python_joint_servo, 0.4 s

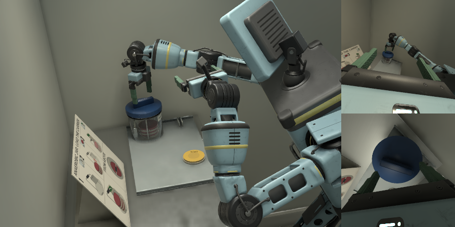R joints 121 41 -73 31 -105 101 21, 627 -535 203, 0 -1 -100, -53 -85 1, 110. L joints 100 25 -25 122 -95 63 18, 427 19 512, 26 -96 -7, -96 -27 7, 110. Torso joints 400. Base. Camera 526 1376 1098, -1 -89 -46, -99 6 -10
right.servo_j([2.104, 0.714, -1.280, 0.546, -1.840, 1.771, 0.366])
right.gripper.move(0.110)
left.servo_j([1.737, 0.437, -0.432, 2.122, -1.665, 1.106, 0.310])
left.gripper.move(0.110)
torso.move(0.400)
base.move(0.000, 0.000, 0.000)

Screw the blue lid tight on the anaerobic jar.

right.servo_j([2.114, 0.712, -1.315, 0.537, -1.813, 1.762, -0.568])
